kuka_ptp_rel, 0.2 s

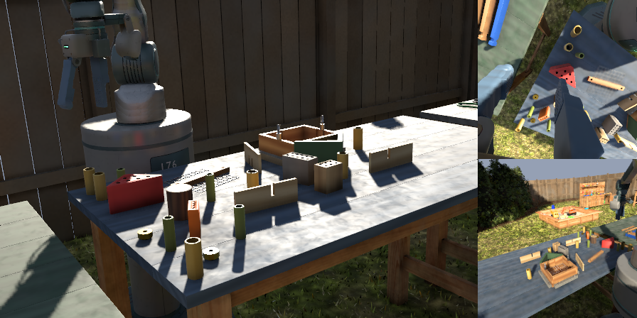R joints 46 11 114 0 55 -48, 342 -322 1011, 0 0 -100, -3 100 0, 72. Torso joints 126. Base. Camera 1367 -916 1191, -68 68 -28, 71 70 -5

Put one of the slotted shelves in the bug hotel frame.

PTP_REL {A1 -6.36, A2 -0.61, A3 2.45, A4 -0.22, A5 -1.83, A6 2.85}
GRIP(31.5)
